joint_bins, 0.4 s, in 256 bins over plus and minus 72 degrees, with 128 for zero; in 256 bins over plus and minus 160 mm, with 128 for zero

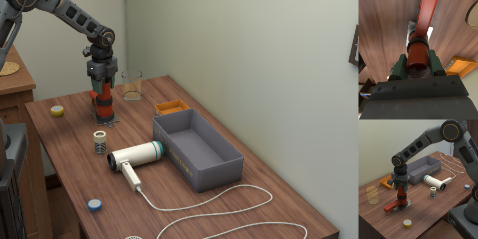R joints 50 28 104 1 48 -96, 350 -348 129, 0 1 -100, 70 -71 0, 46. Torso joints 522. Base. Camera -1198 -422 919, 85 -11 -51, -11 -99 3

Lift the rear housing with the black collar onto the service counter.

128 127 128 128 129 129 108 128 128 128 128
